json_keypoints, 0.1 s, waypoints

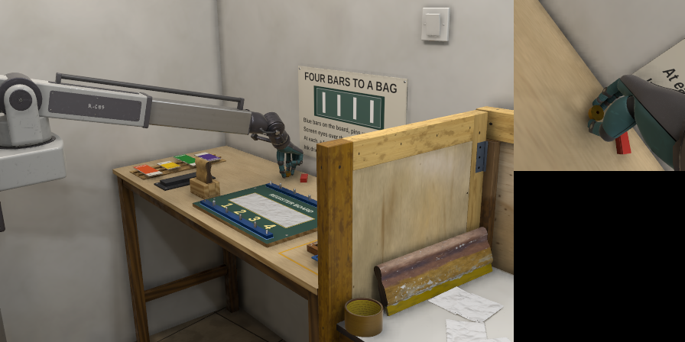R 914 -59 16, 0 0 -100, 93 36 0, 26, tips 15 25 122, 24 66 123, 6 66 123, -9 31 78, -18 32 70. Base. Camera -300 -1673 645, 53 79 -29, 82 -57 -4
{"arm": {"points": [914.2, -58.9, 135.6, 892.5, -67.1, 15.7, 934.9, -50.5, 15.5], "thumb": [15.0, 25.0, 121.8], "index": [24.1, 65.5, 122.8], "middle": [6.4, 65.5, 122.7], "ring": [-8.6, 31.0, 78.1], "little": [-18.3, 32.2, 70.2]}, "base": [0.0, 0.0, 0.000]}

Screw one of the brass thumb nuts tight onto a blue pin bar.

{"arm": {"points": [914.3, -58.7, 137.5, 901.0, -63.2, 17.6, 926.0, -53.9, 17.4], "thumb": [16.9, 48.7, 114.8], "index": [23.0, 58.6, 120.9], "middle": [5.4, 54.1, 118.6], "ring": [-8.6, 30.0, 74.1], "little": [-16.3, 31.2, 66.2]}, "base": [0.2, 0.4, 0.000]}
